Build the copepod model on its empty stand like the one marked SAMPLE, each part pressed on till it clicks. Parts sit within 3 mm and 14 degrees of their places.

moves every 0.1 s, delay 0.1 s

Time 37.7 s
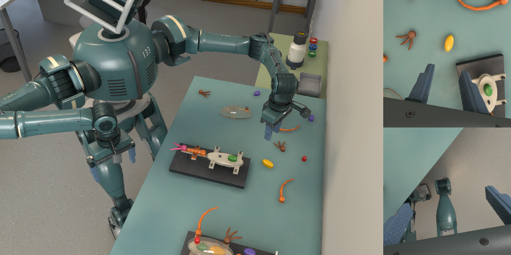C545 R445709420500600499420499439110e373644402 L569713459500600501430501428038e564672533

hold
hold
L501510499
L502522498
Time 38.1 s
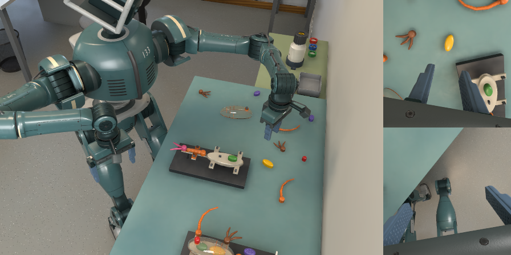C545 R445709420500600499420499439110e373644402 L569714459500600501430501428038e564673533

L503535497
L504543496499499500500
L504547495
L504546496
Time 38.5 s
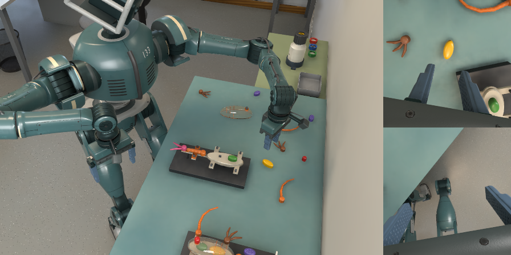C545 R445709420500600499420499439110e373644402 L570729458500600501431501428038e564680532

L502538497
L501527498499500500500
L501514499
hold
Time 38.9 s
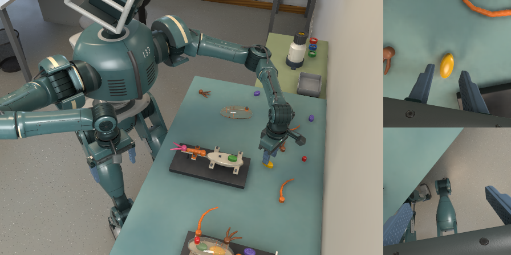C545 R445709420500600499420499439110e373644402 L571743457500600500431500428038e563685532

hold
hold
hold
L499507501500501500500e500500501
L498514501500501500492e500501500
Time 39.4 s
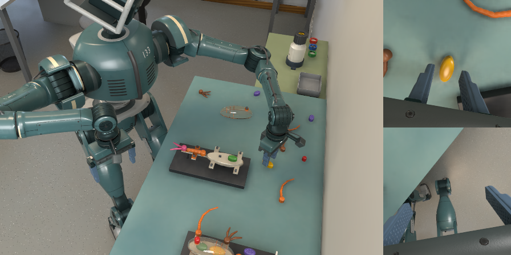C545 R445709420500600499420499439110e373644402 L571744457500600500431500428038e563685532

L499514501
L500508500
L500503500
hold
